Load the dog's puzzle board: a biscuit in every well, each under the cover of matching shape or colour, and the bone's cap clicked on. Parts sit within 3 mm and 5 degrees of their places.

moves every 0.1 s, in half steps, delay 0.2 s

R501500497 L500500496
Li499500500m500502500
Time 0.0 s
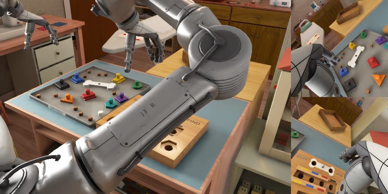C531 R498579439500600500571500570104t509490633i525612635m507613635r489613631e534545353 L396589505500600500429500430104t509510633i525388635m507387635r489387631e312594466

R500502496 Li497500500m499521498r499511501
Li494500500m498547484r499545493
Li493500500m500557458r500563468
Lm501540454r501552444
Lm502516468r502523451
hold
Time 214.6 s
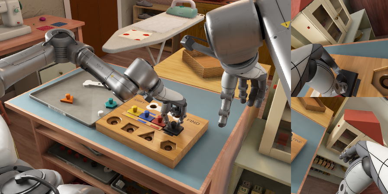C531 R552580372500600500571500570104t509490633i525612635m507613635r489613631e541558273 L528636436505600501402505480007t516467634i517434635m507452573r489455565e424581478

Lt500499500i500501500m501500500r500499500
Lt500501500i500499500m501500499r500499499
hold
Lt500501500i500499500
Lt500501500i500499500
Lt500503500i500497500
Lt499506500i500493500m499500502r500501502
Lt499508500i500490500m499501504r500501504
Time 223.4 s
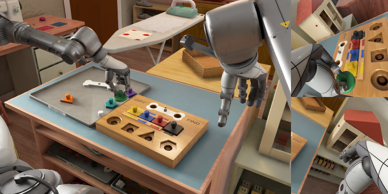C531 R552580372500600500571500570104t509490633i525612635m507613635r489613631e541558273 L477623465506600501400506503006t516465634i517434635m507452570r489455563e363569487

L486540441t501494499
L493540469
L496532489
L496518498
hold
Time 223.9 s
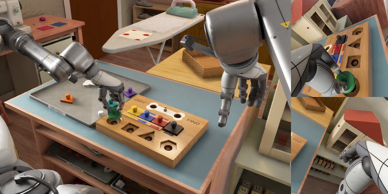C531 R552580372500600500571500570104t509490633i525612635m507613635r489613631e541558273 L474630448505600500400505503006t516465634i517434635m507452570r489455563e366574488

hold
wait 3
L498502501
L499502503
hold
hold
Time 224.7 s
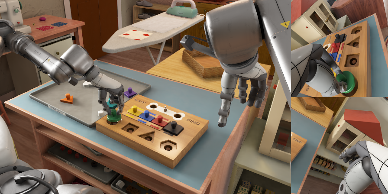C531 R552580372500600500571500570104t509490633i525612635m507613635r489613631e541558273 L474632448505600500400505504006t516465634i517433635m507452570r489455563e366576488

hold
L495510499i500504499
L493518500t500495499m500500501
L493518500t500496499i500503500m500500502r500500501
L496516500
L499516498t500497499m500500502r500500502
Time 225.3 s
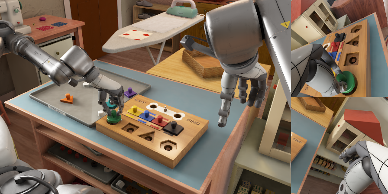C531 R552580372500600500571500570104t509490633i525612635m507613635r489613631e541558273 L473634449505600500400505504006t516465634i517433635m507452570r489455563e365577489

L499514498t500497499
Lr500501501
Lm499500501
Lt500497499
hold
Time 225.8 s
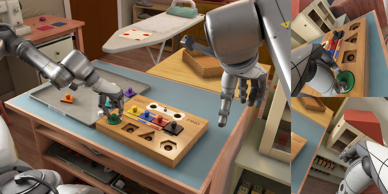C531 R552580372500600500571500570104t509490633i525612635m507613635r489613631e541558273 L473637449505600500400505504006t516465634i516432636m507453573r489455565e365579489

Lt500498499i501503499m500500501
Lt500499500i500501500m501500500
Lt500500501i500499500
Lt500501500m500500499
Li500499500
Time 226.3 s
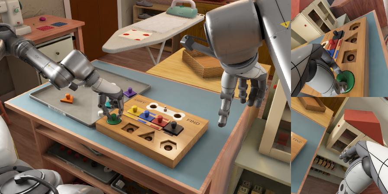C531 R552580372500600500571500570104t509490633i525612635m507613635r489613631e541558273 L473637449505600500400505504007t516465634i517432636m507453574r489456565e365579489

Lt500501500i500499500
Lt499503500i499497500
Lt499507500i499493500m500500502r500500502
Lt499509500i500491500m500501504r500501504
Lr500501504
Lm500501504r500500503
